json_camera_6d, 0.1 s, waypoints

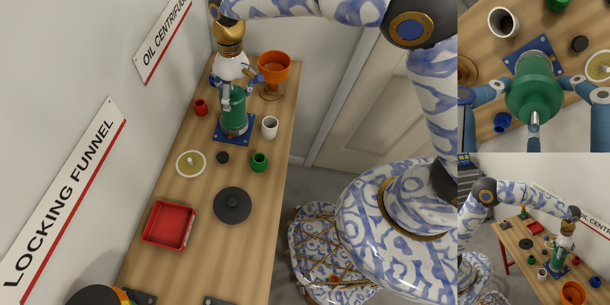R 11 -161 688, 5 51 86, -96 25 -9, 68, tips 0 -41 146, 37 22 146, -36 21 146. Base. Camera 665, -6 -50 -86
{"arm": {"position": [0.011, -0.161, 0.688], "rotation": [0.263, 0.824, -0.502, -0.963, 0.254, -0.089], "gripper": 0.068, "thumb": [0.000, -0.041, 0.146], "index": [0.037, 0.022, 0.146], "middle": [-0.036, 0.021, 0.146]}, "base": [0.000, 0.000, 0.000]}

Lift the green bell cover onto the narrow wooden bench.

{"arm": {"position": [0.010, -0.165, 0.680], "rotation": [0.264, 0.824, -0.501, -0.963, 0.255, -0.088], "gripper": 0.053, "thumb": [0.000, -0.010, 0.135], "index": [-0.003, -0.004, 0.126], "middle": [0.003, -0.001, 0.127]}, "base": [0.000, 0.001, 0.000]}
